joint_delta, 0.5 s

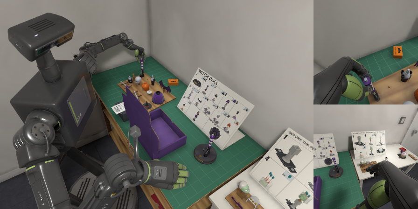R joints 42 47 -6 116 70 -94 47, 472 -233 349, 1 50 -86, 100 0 1, 96, tips 15 -12 123, 21 106 124, 4 106 125, -13 107 122, -28 104 102. L joints 126 120 -114 60 100 -58 -16, 210 765 151, 21 -27 -94, -75 -66 2, 12, tips 15 -32 124, 24 -58 126, 6 -60 125, -10 -40 64, -21 -39 58. Torso joints 459. Base. Camera 485 -584 954, -9 73 -68, 99 11 -1

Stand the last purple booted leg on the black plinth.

L484498524510496489513488t502482494i498511496m500508496r500500496l500500497 B500500500
